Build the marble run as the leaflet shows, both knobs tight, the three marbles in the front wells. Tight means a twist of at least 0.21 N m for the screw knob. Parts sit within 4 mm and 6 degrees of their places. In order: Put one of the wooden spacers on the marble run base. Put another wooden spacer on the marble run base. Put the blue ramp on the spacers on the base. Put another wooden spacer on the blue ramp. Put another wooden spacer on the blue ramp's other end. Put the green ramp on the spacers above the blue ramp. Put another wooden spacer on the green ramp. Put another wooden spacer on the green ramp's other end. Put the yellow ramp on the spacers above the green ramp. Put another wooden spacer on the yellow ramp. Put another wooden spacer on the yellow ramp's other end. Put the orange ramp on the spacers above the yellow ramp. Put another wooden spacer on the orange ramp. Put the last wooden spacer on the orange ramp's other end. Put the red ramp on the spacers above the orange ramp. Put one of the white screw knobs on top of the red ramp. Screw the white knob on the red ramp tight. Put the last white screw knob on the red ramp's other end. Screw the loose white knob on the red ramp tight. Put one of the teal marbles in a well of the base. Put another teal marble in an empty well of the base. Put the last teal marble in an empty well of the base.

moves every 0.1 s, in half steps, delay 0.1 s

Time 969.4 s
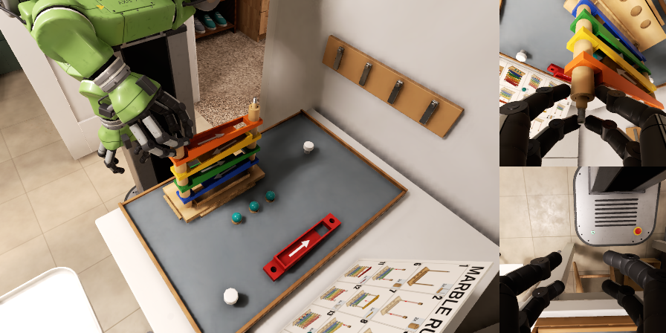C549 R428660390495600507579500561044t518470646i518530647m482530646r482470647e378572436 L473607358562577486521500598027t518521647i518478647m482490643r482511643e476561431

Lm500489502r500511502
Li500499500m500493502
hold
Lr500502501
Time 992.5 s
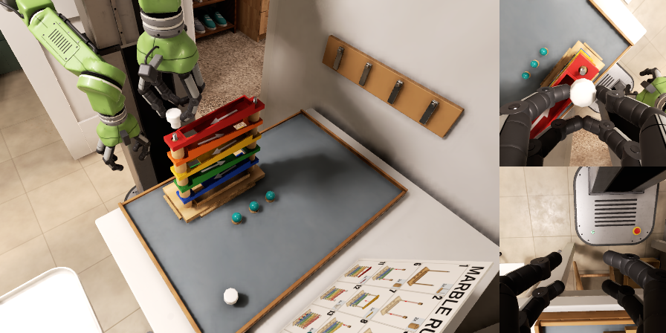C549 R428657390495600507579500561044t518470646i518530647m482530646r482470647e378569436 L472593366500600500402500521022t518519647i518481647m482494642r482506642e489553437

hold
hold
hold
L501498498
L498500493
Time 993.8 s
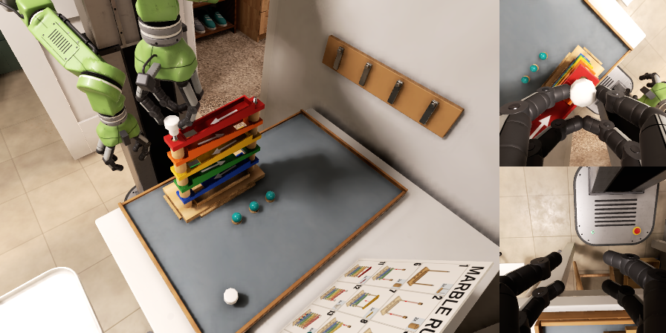C549 R428657390495600507579500561044t518470646i518530647m482530646r482470647e378569436 L471594363500600500402499521022t518519647i518481647m482494642r482506642e489554434

L499510502
L502512501
L502512501
L502510501
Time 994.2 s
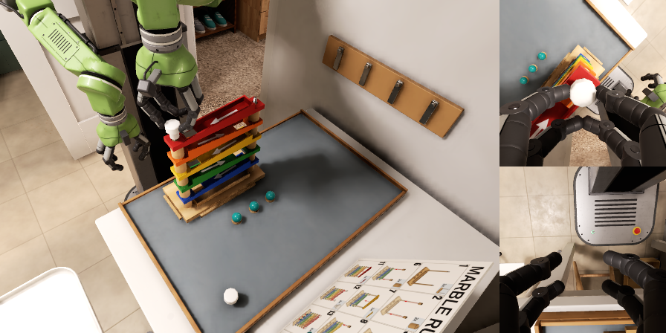C549 R428657390495600507579500561044t518470646i518530647m482530646r482470647e378569436 L471597363500600501402500521022t518519647i518481647m482494642r482506642e489555434

L501510502
hold
L500500500500500500500
hold
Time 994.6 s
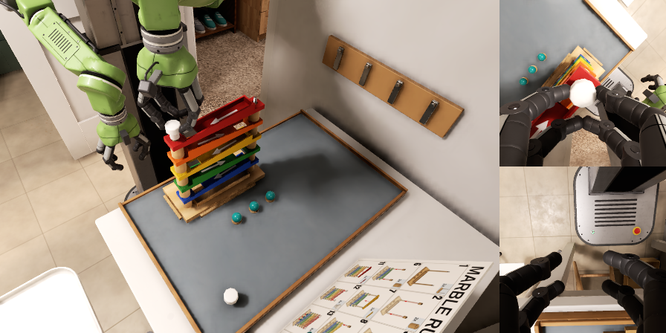C549 R428657391495600507579500561044t518470646i518530647m482530646r482470647e378569436 L471597363499600500402499521022t518519646i518481647m482494642r482506642e489556434

hold
hold
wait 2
L502502501502508501500
L507502498501548498500t500477489i500533484m500517490r500482490
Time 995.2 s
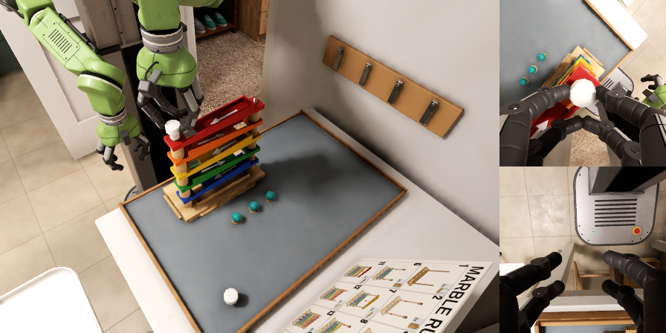C549 R428657390495600507579500561044t518470646i518530647m482530646r482470647e378569436 L471597363499600500402499521022t518519646i518480647m482494642r482506642e489556435

L512502495499592498500t500467481i500546471m500530479r500470479e501506496
L513502491500614500500i500546470m500530478r500470478e502502494
L513502489500618500500t500466481i500548469m500531478r500469478e503498490
L510502486500618500500e501498490
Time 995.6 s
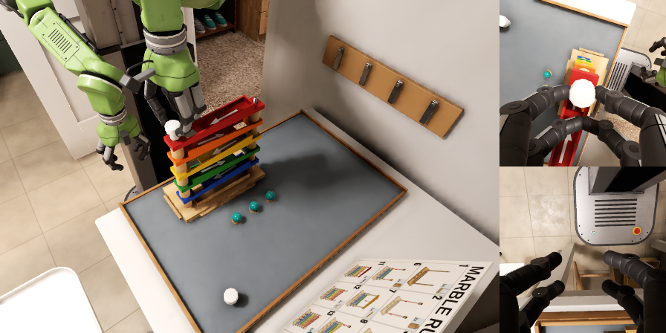C549 R428657391495600507579500561044t518470646i518530647m482530646r482470647e378569436 L473597362500600500429500570021t518518646i518481647m482495641r482505641e489556434

L506502485500618500500e499496487
L502502484500618500500e498496485
L500502485500618500500e498498485
L496502486500616500500e496500484
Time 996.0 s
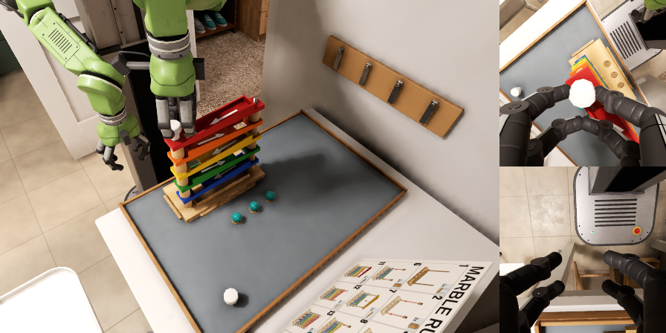C549 R428657390495600507579500561044t518470646i518530647m482530646r482470647e378569436 L474597358500600500508500600021t518518646i518481647m482495641r482505641e489556431

L491502487500616500500e494500486
L489502489500618500500e493500490
Re500498500 L488502492498618499500e493506488
L485502496498618499500e494506492
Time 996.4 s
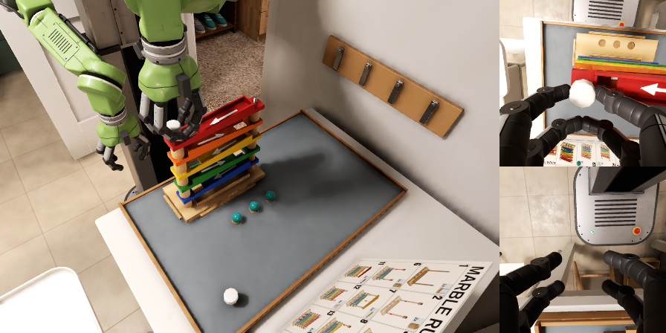C549 R428657390495600507579500561044t518470646i518530647m482530646r482470647e378569436 L473597355500600500582500558021t518518646i518481647m482495641r482505641e488555428

L484504498500618500500e493502496
L485504502500618500500e494502498
L486504506498618499500e495504505
L487504509498616499500e495504509
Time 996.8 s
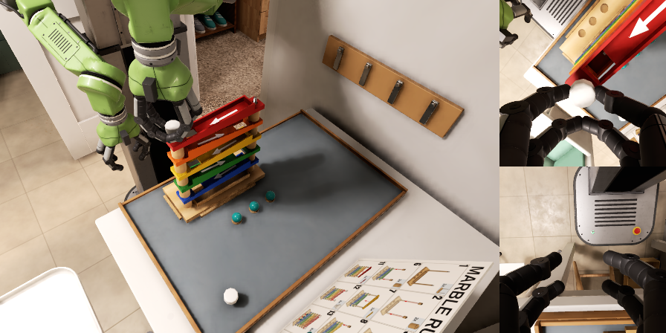C549 R428657390495600507579500561044t518470646i518530647m482530646r482470647e378569436 L470597355500600500596500474021t518518646i518481647m482495641r482505641e487556427

L488504513500616500500e498504508
L492504514500618500500e499504510
L493504517500618500500e500506515
L497504518500618500500e502506515
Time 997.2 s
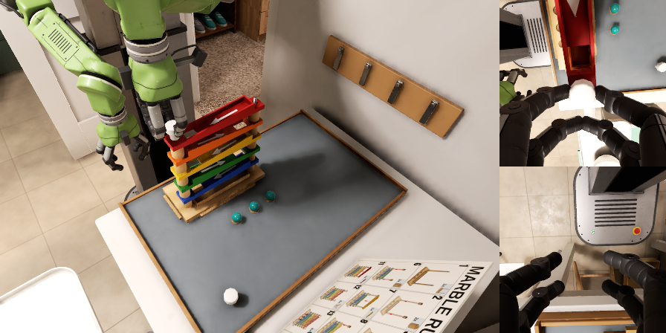C549 R428657390495600507579500561044t518470646i518530647m482530646r482470647e378569436 L467597357500600500542500409021t518518646i518481647m482495641r482505641e486556428

L501504519500618500500t500474487i500538480m500524485r500476485e504508516
L505506518500618500500t500491497i500514496m500509496r500491496e506508516
L508506517499618502500t500501500i500500501m500500501r500500501e504512516
Re500500500 L513506514501616502500t500501500i500499500m500499500r500501500e506522510
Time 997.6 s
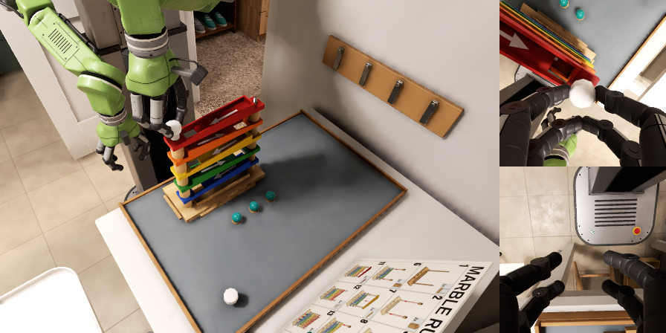C549 R428657390495600507579500561044t518470646i518530647m482530646r482470647e378569436 L467597360501600500457500410022t518518646i518480647m482495642r482505642e487557431

L513506512500602500500t500502500i500499500m500499499r500501499
L503502503500522500500t500501500i500498499m500499499r500501499
L493500496500434500500t500505500i500495500m500492501r500508501
L490498491500392500500t500508500i500493499m500485503r500515503
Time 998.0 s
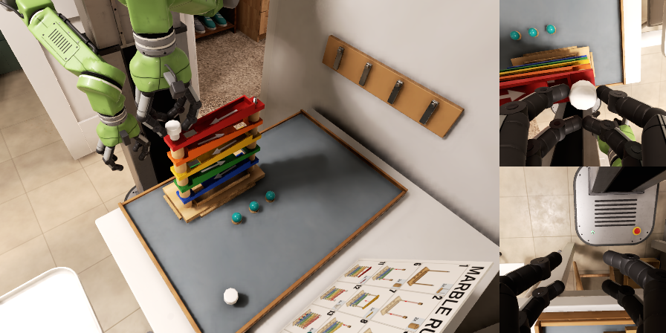C549 R428657390495600507579500561044t518470646i518530647m482530646r482470647e378569436 L468598362500600500414500449027t518521646i518478647m482493642r482507642e487560433

L491498489500384500500i500496500m500484504r500516504
L496498486500384500500t500502500m500488503r500512503
L498498485500384500500t500499500m500493502r500507502
L502498486500386500500r500504501e499484489
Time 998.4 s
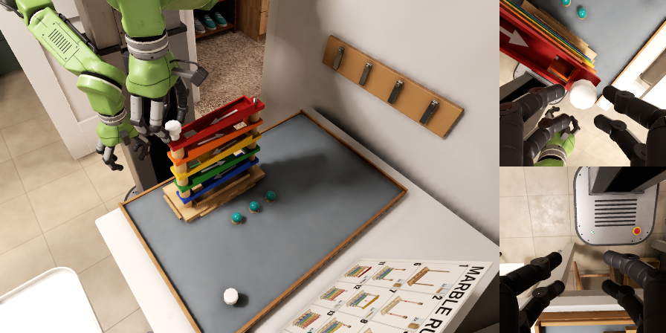C549 R428657390495600507579500561044t518470646i518530647m482530646r482470647e378569436 L466598359500600500480500402040t518529646i518473647m482477646r482523646e487554431

L506500487500386500500e500490492
L510500488498384499500m500499500e502490492
L511498489498384499500m500499500e502494494
L515500492500384500500e504498495
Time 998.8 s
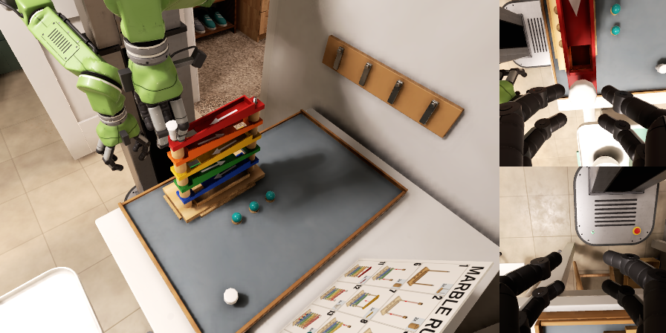C549 R428657390495600507579500561044t518470646i518530647m482530646r482470647e378568436 L467598356500600500562500421039t518527646i518473647m482474647r482526647e486551429

L516500494500386500500e505500495
L517500499500386500500e506498500
Re498506499 L516500502500384500500e505500504
L517498505500384500500e507502506
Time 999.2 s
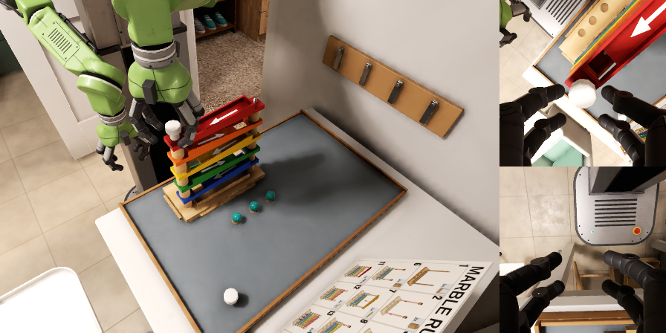C549 R428657390495600507579500561044t518470646i518530647m482530646r482470647e378568435 L470598354500600500600500496039t518527646i518473647m482473647r482526647e487551428

L516498509500386500500e506504508
L515498513500386500500e506504510
L513500514500384500500e505506512
Re500500500 L508500515500384500500e504512514
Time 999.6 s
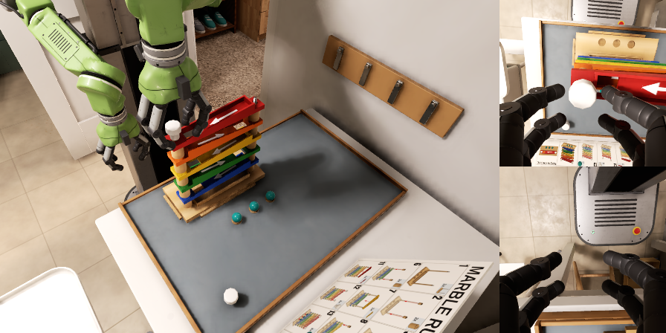C549 R428657390495600507579500561044t518470646i518530647m482530646r482470647e378569436 L474598356500600500568500573039t518527646i518473647m482473647r482526647e489551430

L505500518500384500500e503510513
L503500519500384500500e502506515
L497500518500384500500e500504515
L493500517500386500500e499504512
